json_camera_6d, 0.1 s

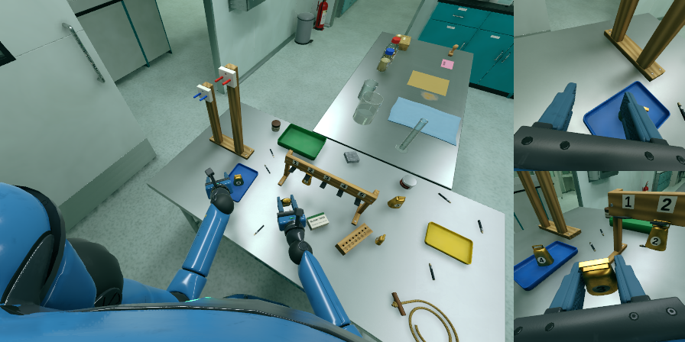R 113 114 869, -11 -64 76, 99 -15 2, 41. L -165 30 924, -23 -36 90, 96 -25 15, 62. Base. Camera 900, 0 -58 -82
{"right": {"position": [0.113, 0.114, 0.869], "rotation": [-0.100, -0.751, -0.653, 0.989, -0.150, 0.021], "gripper": 0.041}, "left": {"position": [-0.165, 0.030, 0.924], "rotation": [-0.175, -0.899, -0.403, 0.956, -0.252, 0.148], "gripper": 0.062}, "base": [0.000, 0.000, 0.000]}

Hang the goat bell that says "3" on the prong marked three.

{"right": {"position": [0.140, 0.111, 0.865], "rotation": [-0.042, -0.778, -0.626, 0.996, 0.014, -0.084], "gripper": 0.030}, "left": {"position": [-0.165, 0.030, 0.924], "rotation": [-0.175, -0.899, -0.402, 0.956, -0.252, 0.148], "gripper": 0.062}, "base": [0.000, 0.000, 0.000]}
